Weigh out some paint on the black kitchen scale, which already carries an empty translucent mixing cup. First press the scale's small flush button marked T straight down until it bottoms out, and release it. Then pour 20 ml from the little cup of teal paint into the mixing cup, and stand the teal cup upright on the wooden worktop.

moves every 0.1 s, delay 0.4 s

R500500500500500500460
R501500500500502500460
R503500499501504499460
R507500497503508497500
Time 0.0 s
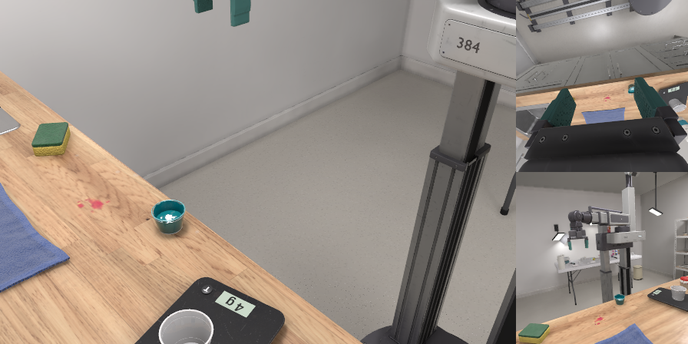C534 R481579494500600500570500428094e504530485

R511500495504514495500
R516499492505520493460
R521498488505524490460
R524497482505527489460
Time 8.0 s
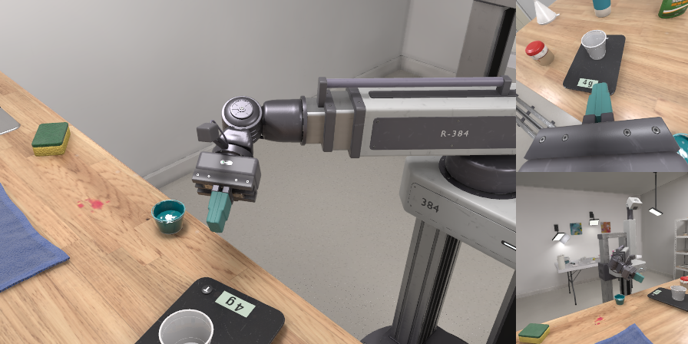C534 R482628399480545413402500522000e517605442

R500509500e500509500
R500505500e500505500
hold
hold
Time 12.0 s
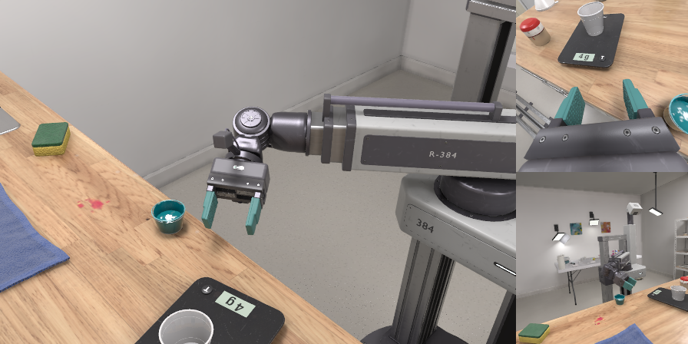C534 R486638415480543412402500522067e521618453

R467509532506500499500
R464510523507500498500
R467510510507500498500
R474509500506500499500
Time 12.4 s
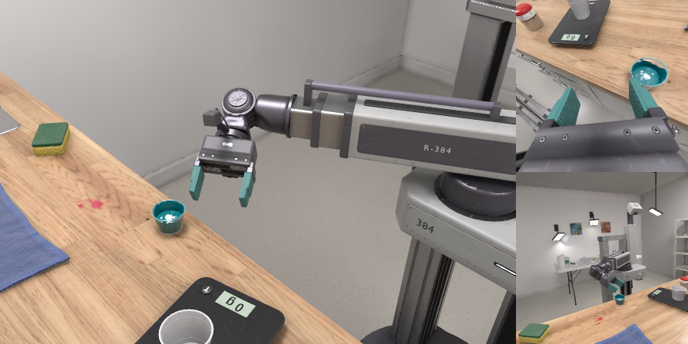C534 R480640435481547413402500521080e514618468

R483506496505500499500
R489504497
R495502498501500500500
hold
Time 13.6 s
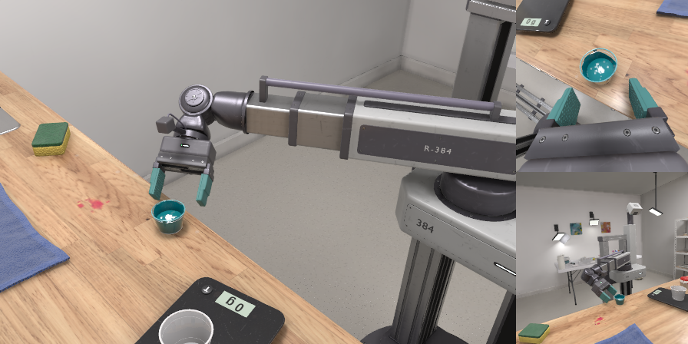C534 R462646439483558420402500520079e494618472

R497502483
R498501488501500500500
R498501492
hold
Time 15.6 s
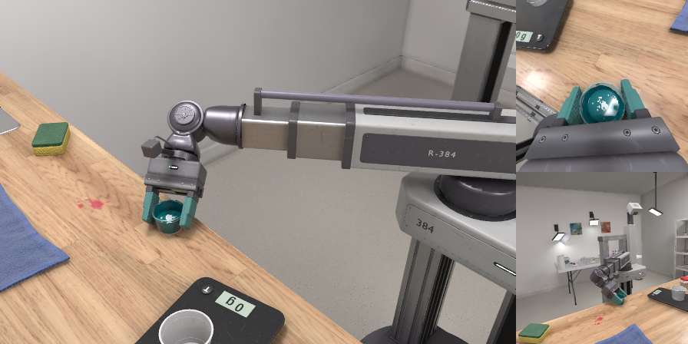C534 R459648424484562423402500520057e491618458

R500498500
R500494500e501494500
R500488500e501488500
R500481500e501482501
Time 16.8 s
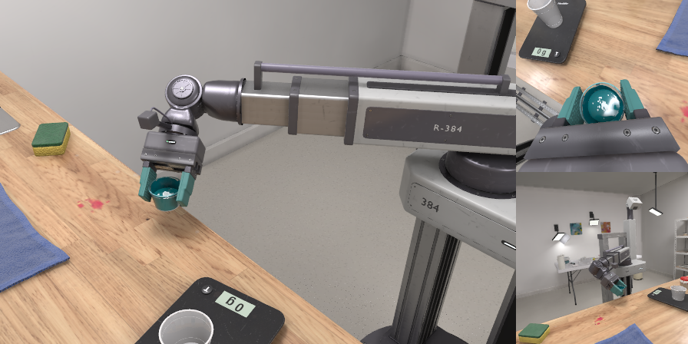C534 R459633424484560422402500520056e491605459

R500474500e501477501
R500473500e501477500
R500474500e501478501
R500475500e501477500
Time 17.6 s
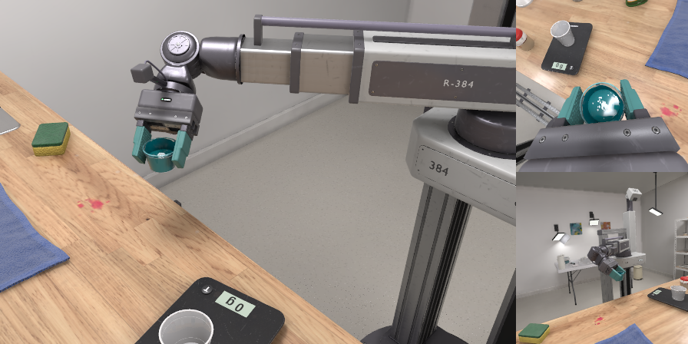C534 R459613424484560422402500520056e491585459

hold
hold
hold
R502500495
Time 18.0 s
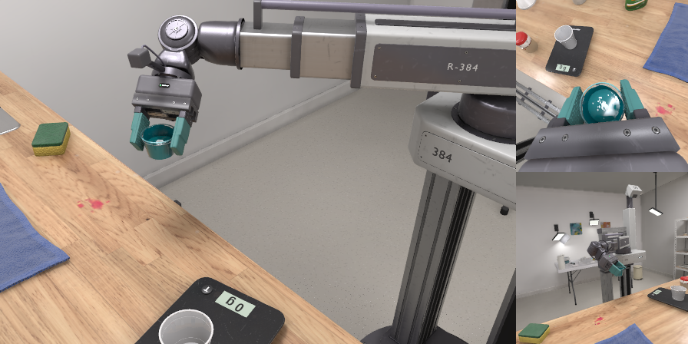C534 R459609424484562423402500520056e491578459

R504500488500498500500
R506500477500495500500
R508500468500493500500
R511500458500492500500
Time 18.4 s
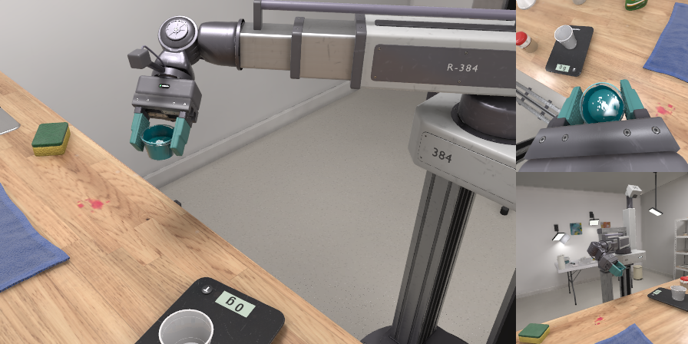C534 R459609424484562423402500520056e491579459

R513500452500491500500
R513501449501490500500
R513502449501489499500
R513503450502489499500
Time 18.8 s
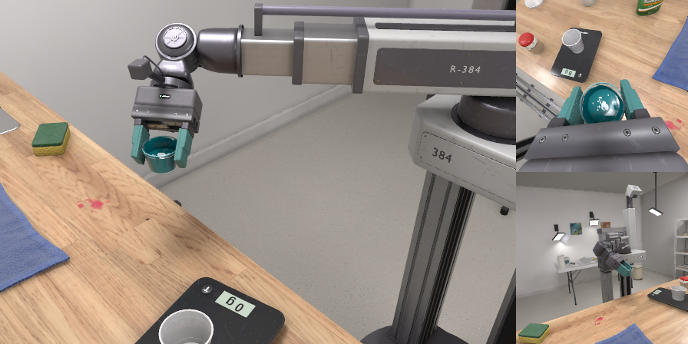C534 R461609413490562422401500513056e492579451

R513504450503490500500
R513507451506490501500
R512510454508490501500
R510514460512492502500
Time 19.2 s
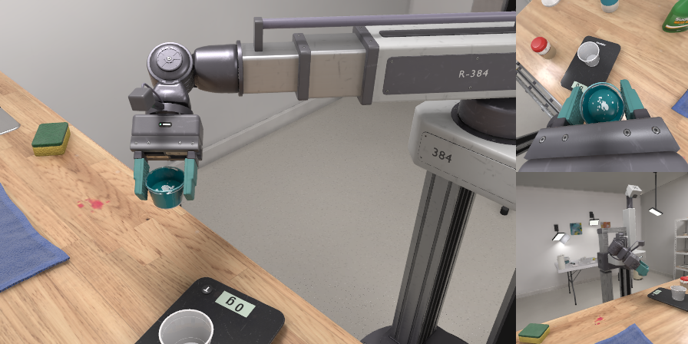C534 R467609392502563423400500498056e491579434

R508517468515493503500
R506518477517495503500
R504517485517497503500
R502514492516498504500
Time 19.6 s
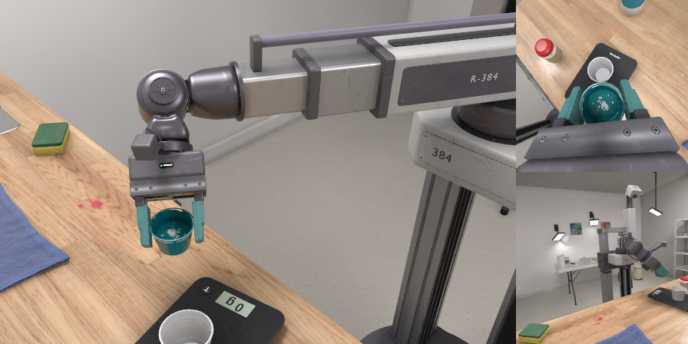C534 R473613371512571430401500484056e491579415

R501512495514499504500
R500509498512499503500
R500507500510500502500
R500504500506500501500
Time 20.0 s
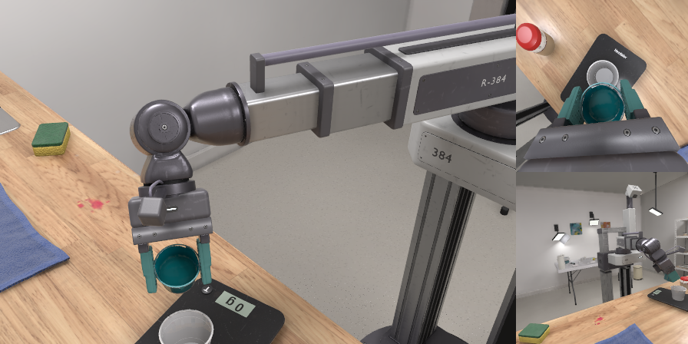C534 R475620362512586450403500477056e492579398

R500503500504500501500
hold
hold
hold
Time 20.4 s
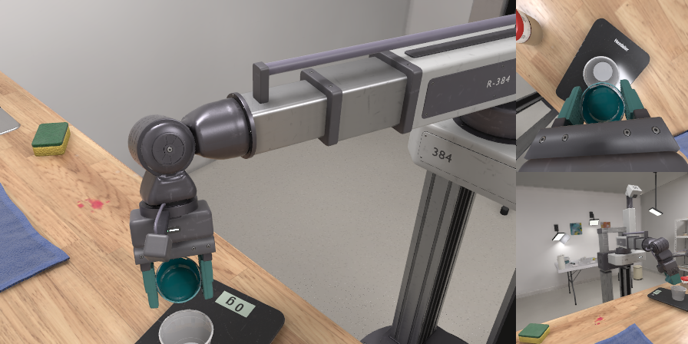C534 R475624362509593465403500477056e493578391

hold
hold
hold
hold
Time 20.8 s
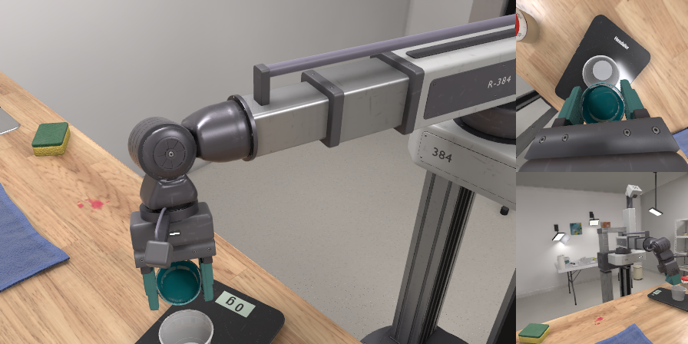C534 R475624362508594467403500477056e493578389

hold
hold
R500502501502500500500
R500503501506500501500
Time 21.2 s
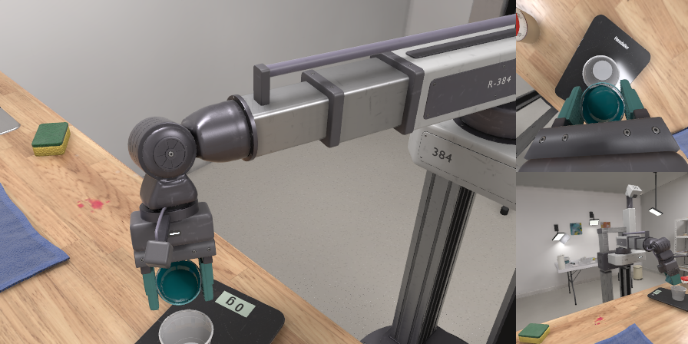C534 R475624362508594467403500477056e493578389

R500505501511500503500
R500506500515500504500
R500506501516500504500
R500504501516500504500
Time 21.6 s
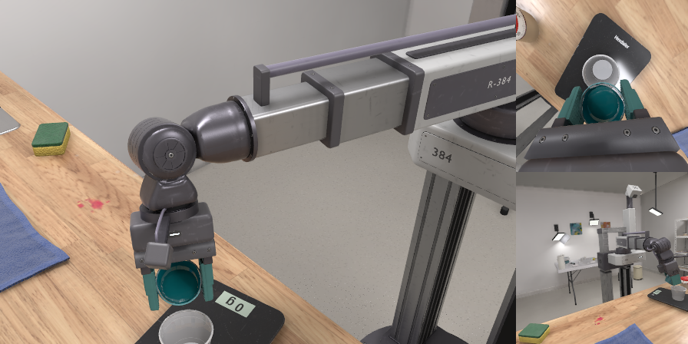C534 R475625362508595469403500477056e493579389

R500502501515500503500
R500500500514500503500
R500499500512500503500
R500498500511500503500
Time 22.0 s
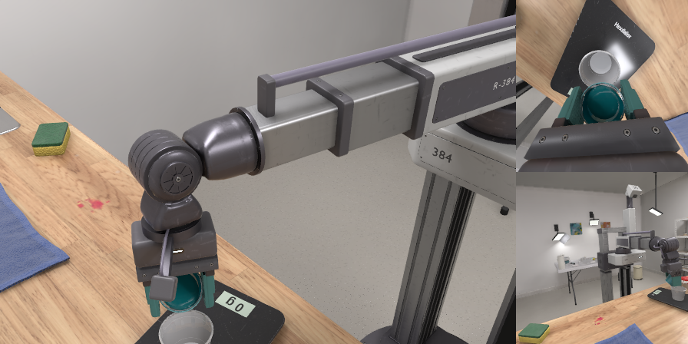C534 R475627362503599487403500477056e495578381

R500497500511500502500
R500497499510500502500
R500497499508500502500
R500498500506500501500
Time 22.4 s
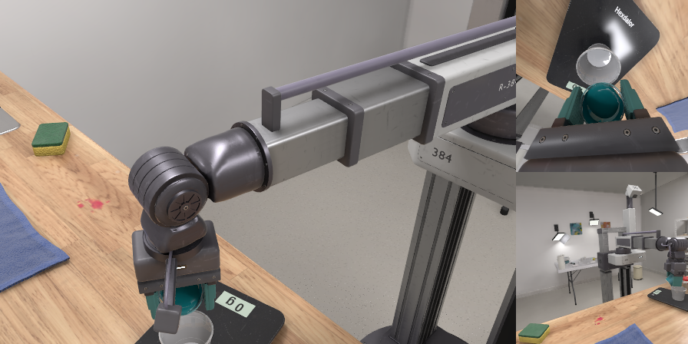C534 R475627362498600507403500477056e497579373

hold
hold
hold
hold
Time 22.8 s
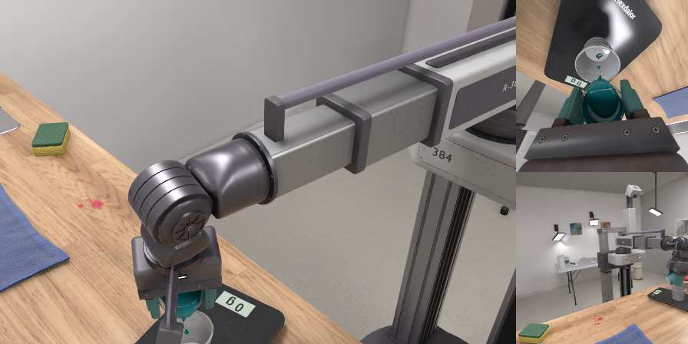C534 R475626362495597522403500477056e497578367

hold
hold
R500499500502500501500
R500498500504500502500
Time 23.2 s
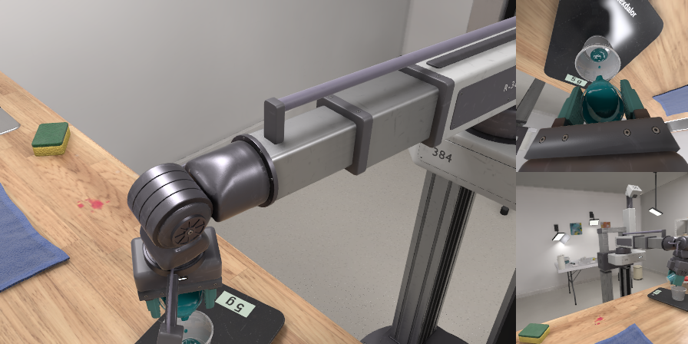C534 R475626362495597523403501477056e497578366

R500499500504500501500
hold
hold
hold
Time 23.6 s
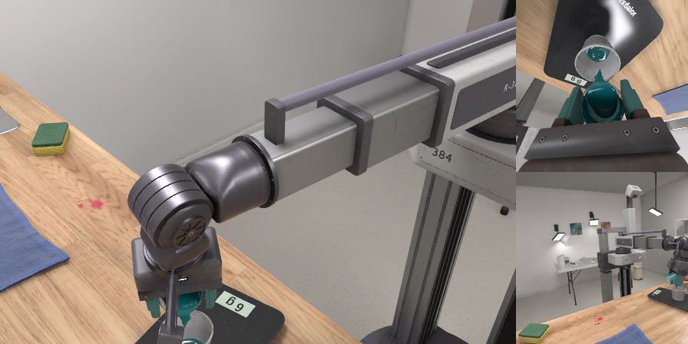C534 R475625362494597525403500477056e498578366

hold
hold
hold
R500498500502500501500
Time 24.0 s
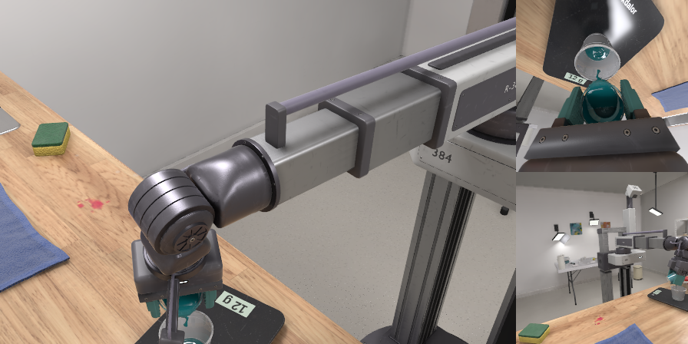C534 R475625362494596528403500477056e498579364

R500497500504500501500
hold
hold
hold
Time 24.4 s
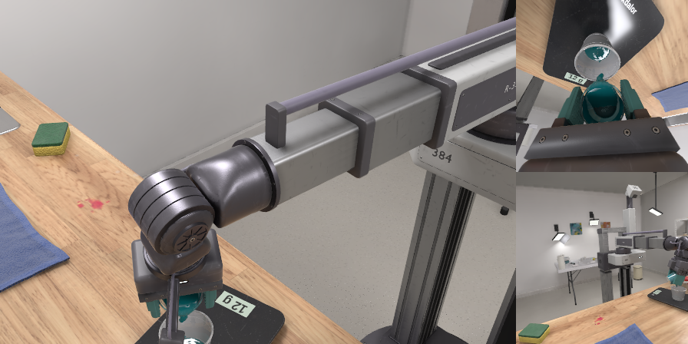C534 R475625362493596528403500477056e498579364

hold
hold
hold
R500499500503500501500
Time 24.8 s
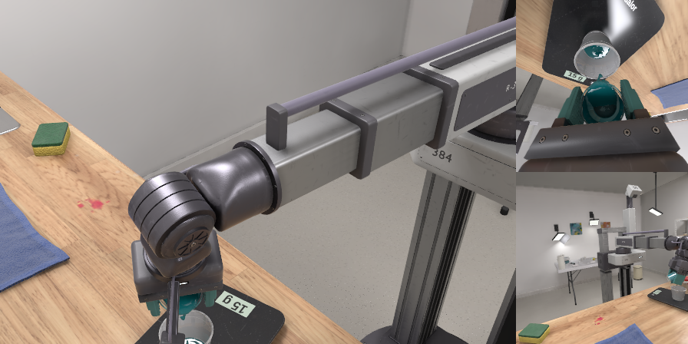C534 R475625362493595531403500477056e498578363

R500498499505500501500
R500498499
hold
hold
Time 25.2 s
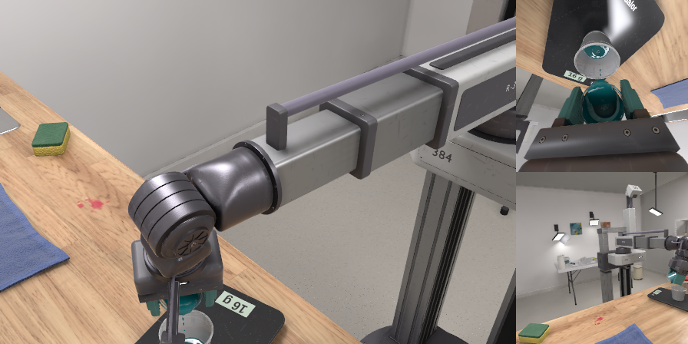C534 R475625362493595531403500477056e498578363

hold
R500498500502500501500
R500497500504500501500
hold
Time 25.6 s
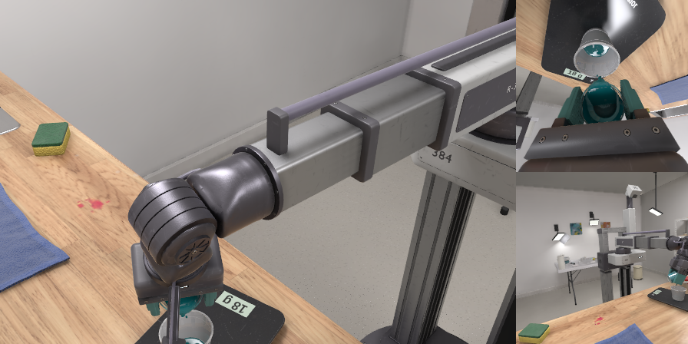C534 R475624362492593535403500477056e498579361

hold
hold
hold
hold
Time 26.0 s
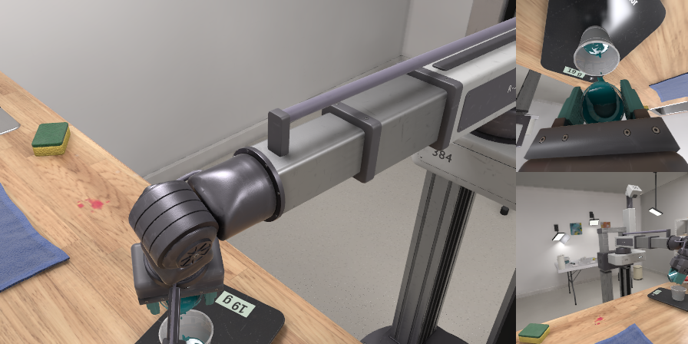C534 R475623362491592538403500477056e499578360

R500500500
R500499500501500501500
R500498500503500501500
hold
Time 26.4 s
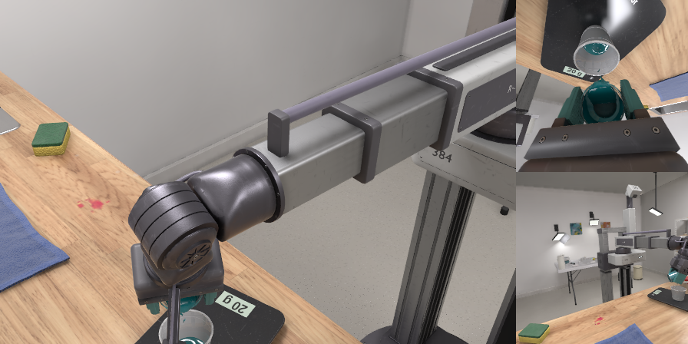C534 R475623362491592538403500477056e499578359

R500499500502500500500
hold
hold
hold
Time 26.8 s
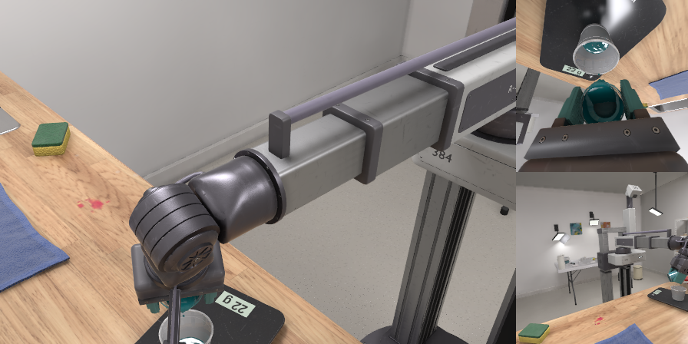C534 R475623362490591541403500477056e499578359

hold
hold
hold
hold
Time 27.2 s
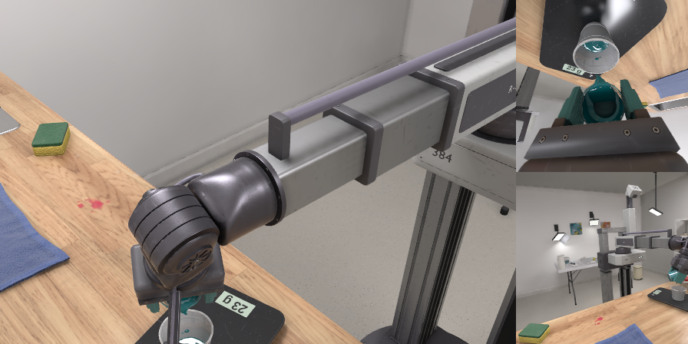C534 R475622362490590542403500477056e499578358

hold
hold
hold
hold
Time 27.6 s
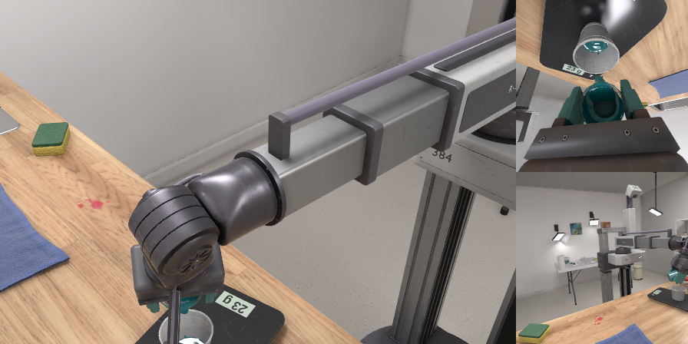C534 R475622362490590542403500477056e499578358

hold
hold
hold
hold
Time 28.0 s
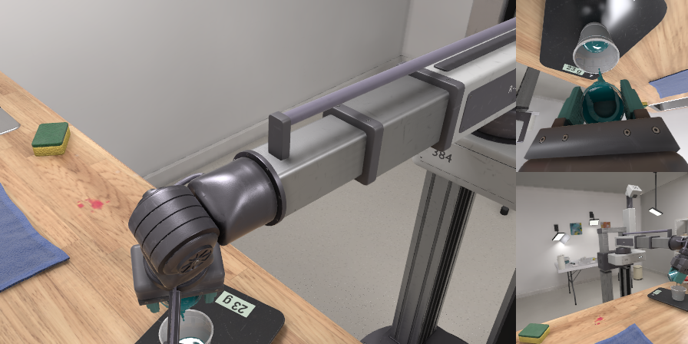C534 R475622362490590542403500477056e499578358

hold
hold
hold
R500502500497500500500
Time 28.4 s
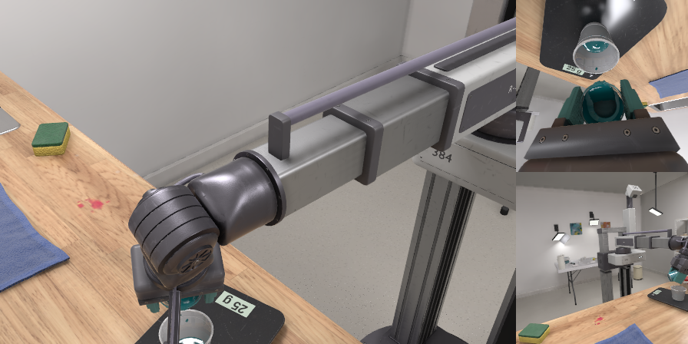C534 R475622362490590542403500477056e499578358

R500504500494500499500
R500507501490500497500
R500508501486500496500
R500508500484500496500
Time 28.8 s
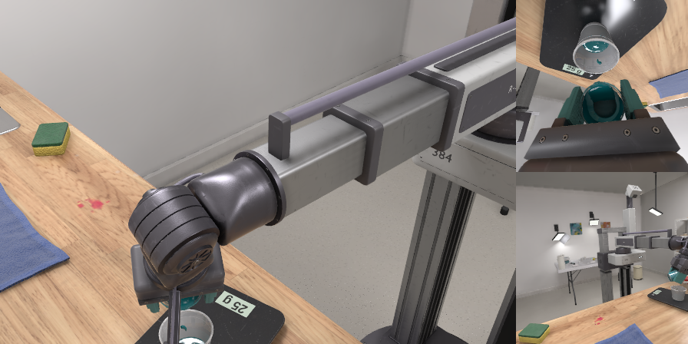C534 R475623362490591541403500477056e499578358

R500507500482500496500
R500505500482500496500
R500503500482500496500
R500501500482500496500
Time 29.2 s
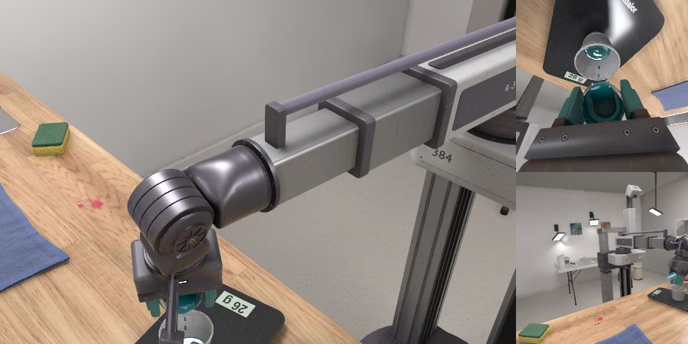C534 R475625362494596526403500477056e498578364

R500499500481500496500
R500497499481500496500
R500494499482500496500
R500492499482500496500
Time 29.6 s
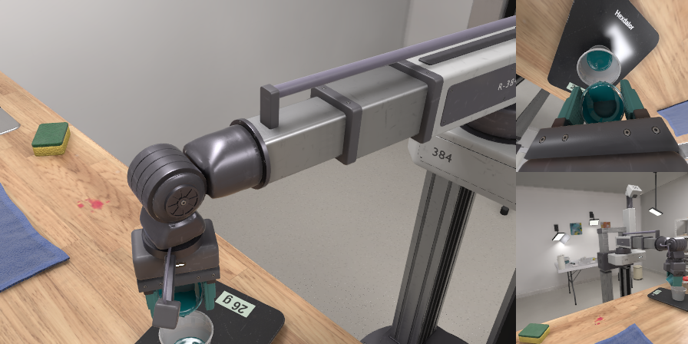C534 R475627362500600500403500476056e496578374

R500490499482500495500
R500488501482501495500
R499486503482501496500
R499484507481502496500
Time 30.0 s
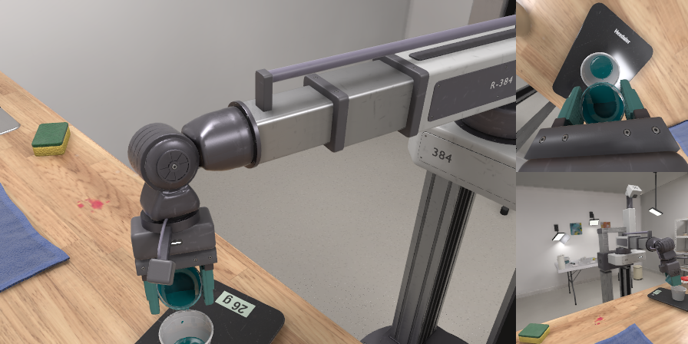C534 R475625362506596474403500476056e494579385

R497483512482503496500
R495482521483505497500
R492482530484506497500
R490484539486508498500
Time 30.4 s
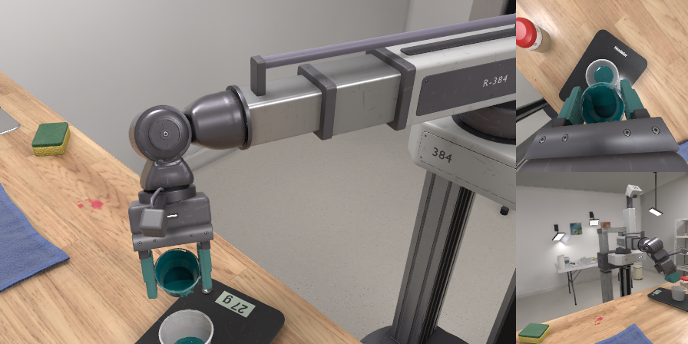C534 R475620363512585449403500477056e492578396

R488487545489509499500
R488491549493510499500
R488495550496510499500
R487497551498510500500
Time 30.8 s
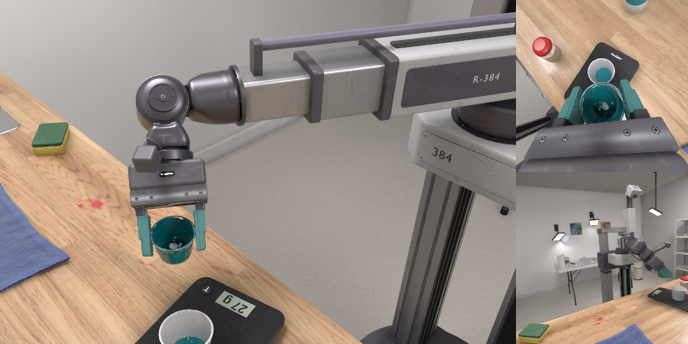C534 R472613373511570430401500485056e491578411

R487499552499510500500
R487500551500510500500
R487500549500510500500
R488501544500509500500
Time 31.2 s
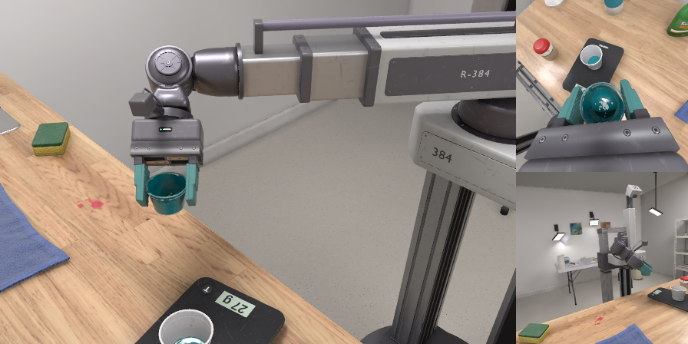C534 R467609393501563422400500499056e491578431

R491501536500508500500
R493501525501505500500
R496501515501503500500
R498501507
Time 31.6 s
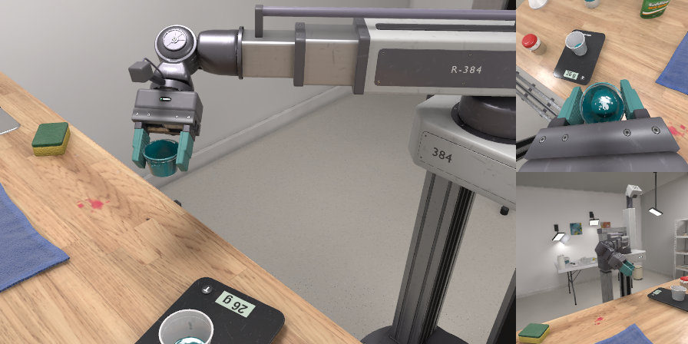C534 R461608415489561422401500514056e492578449

hold
hold
hold
hold
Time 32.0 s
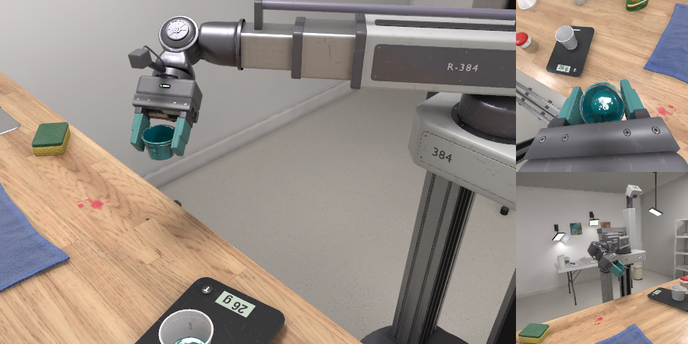C534 R459608424484562423402500520056e492578458

R500502500
R500506500e500506500
R500512500e500513500
R500519500e500518500
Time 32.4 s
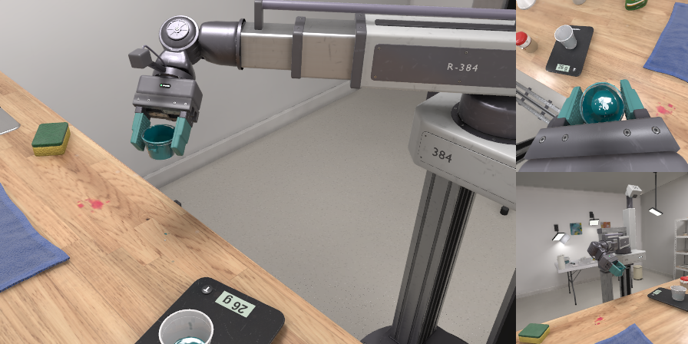C534 R459609424484562423402500520056e492578459

R500525500e499522499
R500530500e499523498
R500529500e499523499
R500528500e499523499
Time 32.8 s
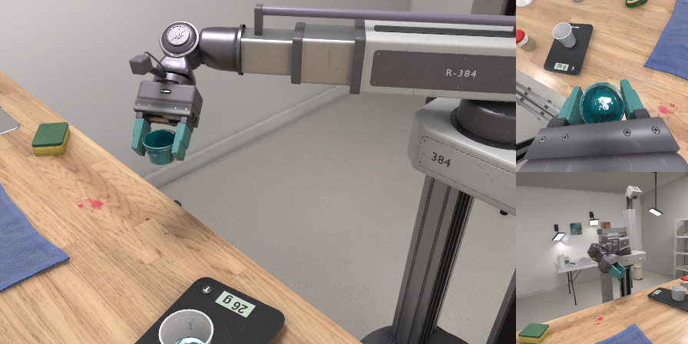C534 R459612424484562423402500520056e492581458

R500526500e500522500
R500526500e500522500
R500526500e500523500
R500526500e500523500
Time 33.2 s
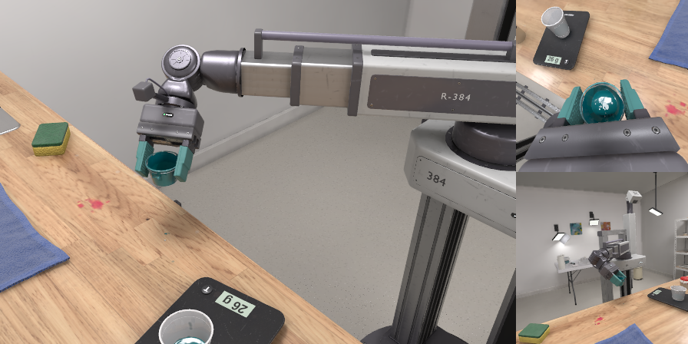C534 R459623424484563424402500520056e491591458

R500526500e500523500
R500526500e500522500
R500526500e500523500
R500525500e500523500
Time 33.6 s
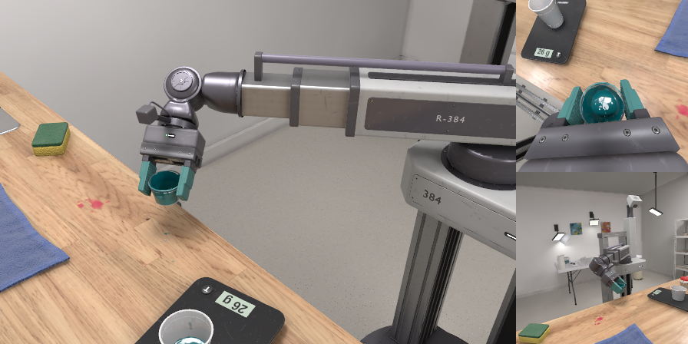C534 R459633424484563424402500520056e491601458

R500522500e500523501
R500515500e500518502
R500507501e500509501
hold
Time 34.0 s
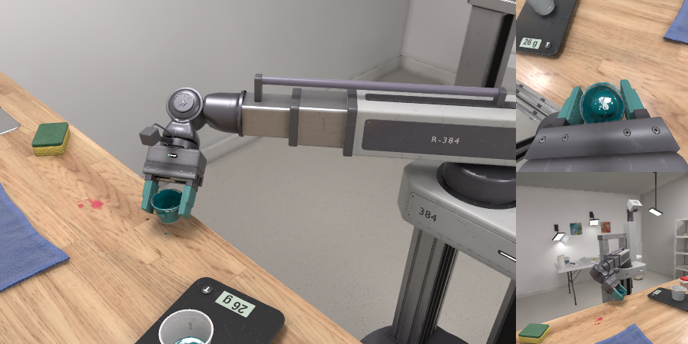C534 R459643424484563424402500520056e491611458

hold
hold
R500500500
hold
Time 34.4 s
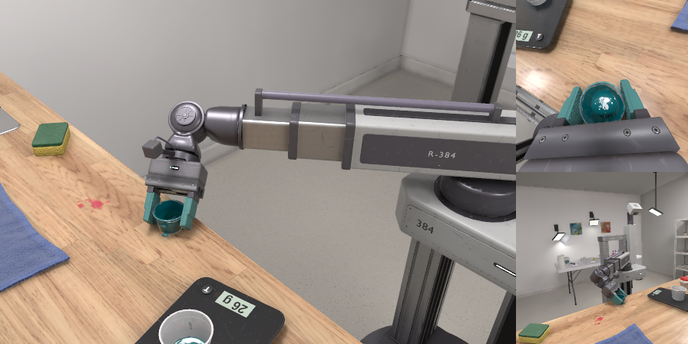C534 R459648424484562423402500520056e492618459

R500500500500500500512
hold
hold
hold
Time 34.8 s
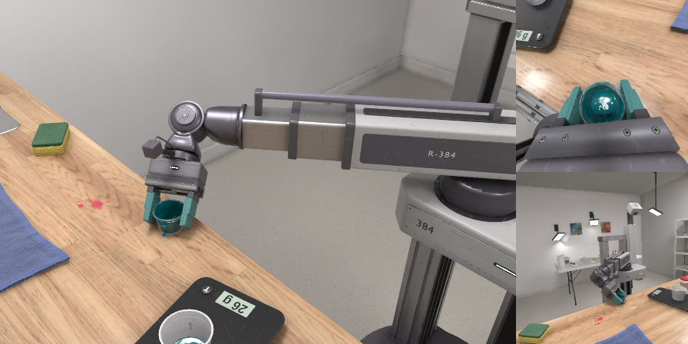C534 R459648424484562423402500520056e492618459

hold
hold
hold
hold
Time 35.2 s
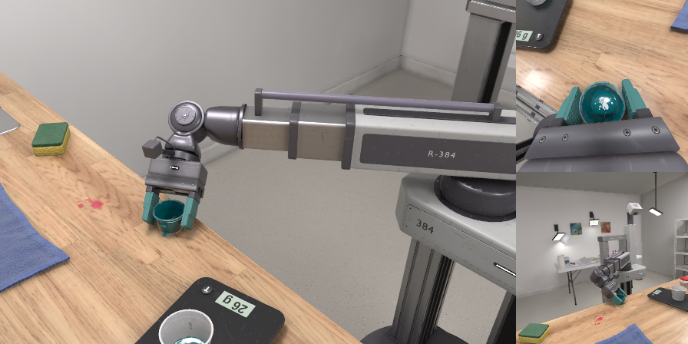C534 R459648424484562423402500520065e492618459

hold
R501500503500500500527
R502500508
R504498516498500500500
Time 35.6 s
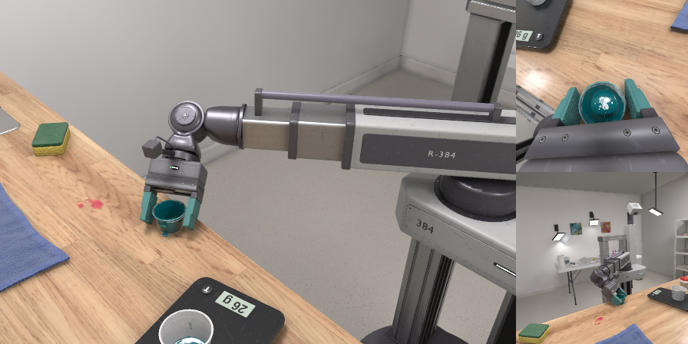C534 R459648424484562423402500520068e492618459

R505496523497500500500
R506494527495500501500
R505492526494500501500
R505492522494500501500
